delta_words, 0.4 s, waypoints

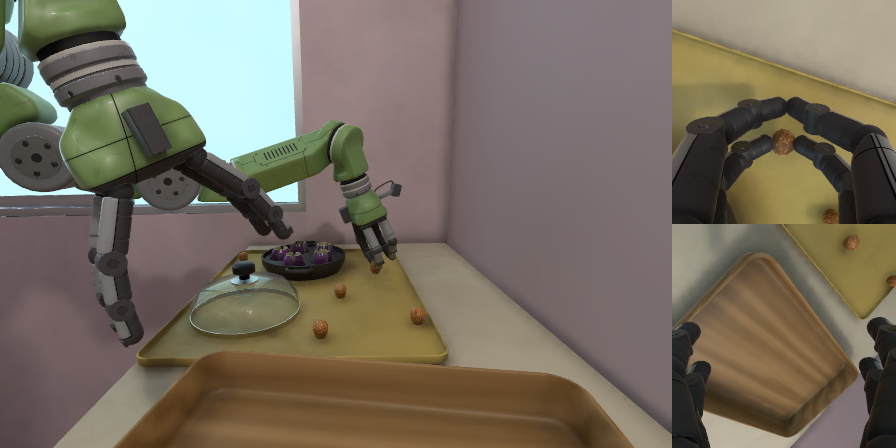R -116 95 297, 31 93 20, 68 -37 63, 126, tips 18 -74 147, 18 74 147, -18 74 147, -18 -74 147. L 94 217 716, 34 93 10, 28 0 -96, 0, tips 18 8 144, 18 -5 143, -18 -16 146, -18 16 146. Base. Camera 272, 0 20 98, 100 2 0

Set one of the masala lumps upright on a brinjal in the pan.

R left 1 L left 72 up 44 away 41 ccw 6 open 2t500501500i500498500m500508497r500492497 B500500500
